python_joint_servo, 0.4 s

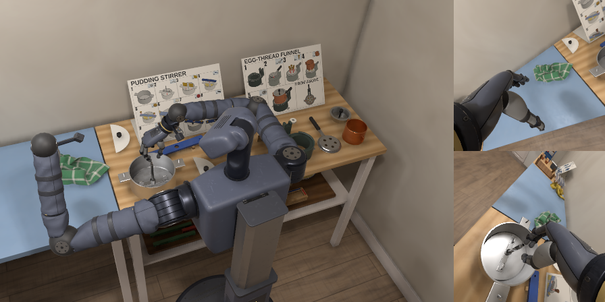R joints 86 12 -83 95 86 -59 1, 458 135 154, 0 0 -100, 15 99 0, 20, tips 15 29 125, 24 65 126, 7 65 126, -10 40 66, -22 39 59. L joints 32 69 26 109 75 -115 9, 399 495 331, 0 0 -100, -100 0 0, 96, tips 15 12 123, 21 -106 124, 4 -106 125, -13 -107 122, -28 -104 102. Torso joints 701. Base. Camera -761 517 1520, 60 -35 -72, -45 -89 6
right.servo_j([1.492, 0.213, -1.457, 1.655, 1.493, -1.024, 0.021])
right.gripper.move(0.020)
right.move_thumb(0.015, 0.029, 0.125)
right.move_index(0.024, 0.065, 0.126)
right.move_middle(0.007, 0.065, 0.126)
right.move_ring(-0.010, 0.040, 0.066)
right.move_little(-0.022, 0.039, 0.059)
left.servo_j([0.557, 1.201, 0.446, 1.894, 1.306, -2.002, 0.164])
left.gripper.move(0.096)
left.move_thumb(0.015, 0.012, 0.123)
left.move_index(0.021, -0.106, 0.124)
left.move_middle(0.004, -0.106, 0.125)
left.move_ring(-0.013, -0.107, 0.122)
left.move_little(-0.028, -0.104, 0.102)
torso.move(0.701)
base.move(0.000, 0.000, 0.000)

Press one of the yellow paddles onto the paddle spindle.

right.servo_j([1.505, 0.431, -1.475, 1.824, 1.283, -1.052, 0.429])
right.move_thumb(0.014, 0.029, 0.125)
right.move_little(-0.021, 0.039, 0.059)
left.servo_j([0.557, 1.202, 0.447, 1.892, 1.306, -2.002, 0.162])
